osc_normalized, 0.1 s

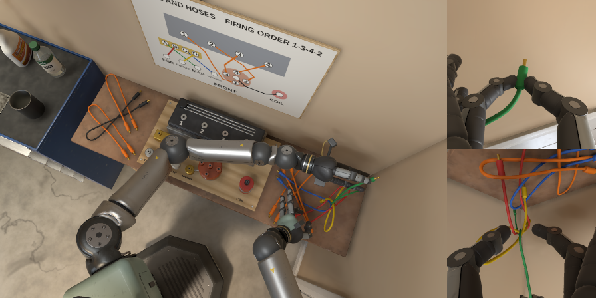R 644 -7 191, 72 2 -69, -3 100 0, 26, tips 0 -23 145, 23 97 134, 0 21 146, -23 103 129. L 802 5 402, 60 -77 22, -32 2 95, 5, tips 0 11 143, 23 -78 145, 0 -11 146, -23 -78 145. Base. Camera 361 48 1309, 14 26 -96, 87 -50 0

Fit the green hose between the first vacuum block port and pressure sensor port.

[0.040, 0.008, 0.106, 0.004, -0.028, 0.053, 0.58, 0.000, 0.000, 0.000, 0.000, 0.000, 0.000, 0.000, 0.000, 0.000, 0.000, 0.000, 0.000, 0.005, -0.006, -0.002, 0.044, 0.041, 0.001, 1.00, 0.000, 0.000, 0.000, 0.000, 0.000, 0.000, 0.000, 0.000, 0.000, 0.000, 0.000, 0.000, 0.000, 0.000, 0.000]
